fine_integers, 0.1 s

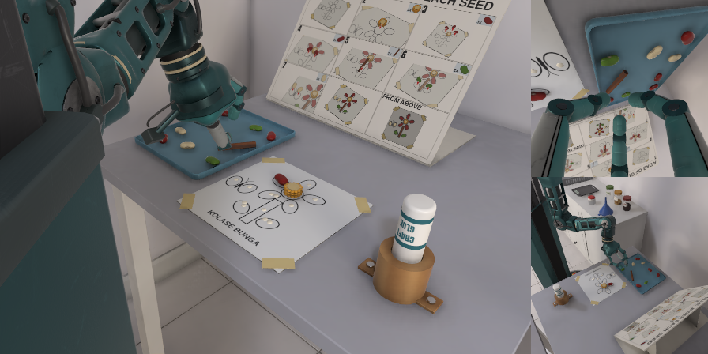R 434 -86 76, 67 -16 -73, 73 34 59, 28, tips 0 -23 152, 19 11 152, -20 11 152. Base. Camera -205 -182 366, 85 3 -52, 5 -100 3
43352,-8561,7637,14486,19359,3754,2848,0,-2279,15213,1929,1114,15208,-1953,1128,15206,0,0,0

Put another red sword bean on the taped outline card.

43961,-7115,7626,16098,18440,4859,2852,0,-2220,15212,1895,1152,15212,-1858,1099,15209,13,1,-1
